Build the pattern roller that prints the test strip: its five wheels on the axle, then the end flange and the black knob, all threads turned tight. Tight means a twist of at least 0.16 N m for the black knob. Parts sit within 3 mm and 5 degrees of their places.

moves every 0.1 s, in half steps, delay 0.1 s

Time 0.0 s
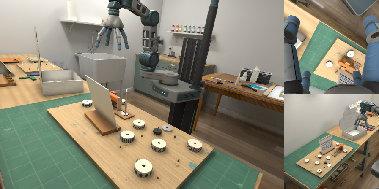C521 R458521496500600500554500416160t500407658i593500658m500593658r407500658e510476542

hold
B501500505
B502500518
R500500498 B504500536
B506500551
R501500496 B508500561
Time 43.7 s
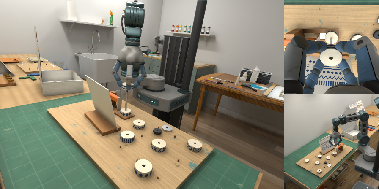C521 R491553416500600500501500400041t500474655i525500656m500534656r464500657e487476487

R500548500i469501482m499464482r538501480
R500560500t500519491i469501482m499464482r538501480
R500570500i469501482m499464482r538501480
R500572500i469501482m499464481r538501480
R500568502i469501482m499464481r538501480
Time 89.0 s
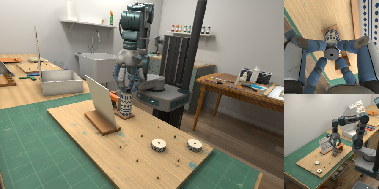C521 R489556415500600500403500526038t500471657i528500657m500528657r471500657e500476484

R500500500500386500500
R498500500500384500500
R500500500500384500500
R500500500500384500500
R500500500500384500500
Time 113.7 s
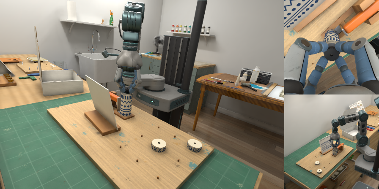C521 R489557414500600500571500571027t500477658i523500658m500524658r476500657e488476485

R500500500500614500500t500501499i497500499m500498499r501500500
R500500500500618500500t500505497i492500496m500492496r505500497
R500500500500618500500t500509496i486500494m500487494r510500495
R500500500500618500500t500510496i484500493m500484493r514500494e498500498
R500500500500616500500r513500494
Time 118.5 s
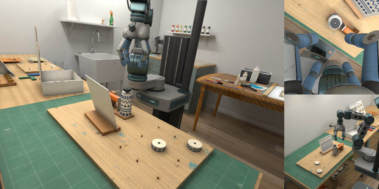C521 R494530426500600500440500580080t500451658i550500658m500550657r451500658e500479497

done
